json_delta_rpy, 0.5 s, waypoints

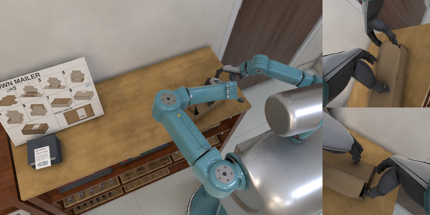R 526 -101 880, -15 35 -92, 98 17 -10, 65, tips 15 6 125, 20 85 126, 4 87 125. L 484 0 902, 9 22 -97, -92 40 1, 86, tips 15 4 124, 21 -97 125, 4 -97 125. Base. Camera -40 516 1964, 45 -23 -87, -40 -91 3

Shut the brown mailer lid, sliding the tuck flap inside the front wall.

{"right": {"position": {"x": -2.8, "y": 2.3, "z": -10.9}, "rotation": {"roll": 0.5, "pitch": -2.9, "yaw": -0.9}, "grip": 0.71, "thumb": {"thumb_x": 0.0, "thumb_y": 0.7, "thumb_z": -0.2}, "index": {"index_x": 1.1, "index_y": 5.3, "index_z": -0.1}}, "left": {"position": {"x": 1.1, "y": -0.4, "z": -1.0}, "rotation": {"roll": -0.4, "pitch": 0.5, "yaw": 0.0}, "grip": 0.73, "thumb": {"thumb_x": -0.1, "thumb_y": -5.7, "thumb_z": 0.9}, "index": {"index_x": 1.5, "index_y": 1.9, "index_z": 0.4}, "middle": {"middle_x": 0.0, "middle_y": 0.1, "middle_z": 0.0}}, "base": {"forward": 0.0, "left": 0.4, "turn_left": 0.0}}
